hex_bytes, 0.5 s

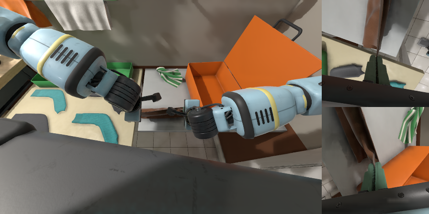R 116 433 264, 0 75 66, -2 -66 75, 3. L -96 411 239, -1 95 31, 1 31 -95, 2. Base. Head 9 57. Camera 1308, 0 84 54, 100 0 0

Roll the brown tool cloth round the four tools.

80C5FF86D5F9802801FFF8019DD9BE8A08067FDFFF800800800800800
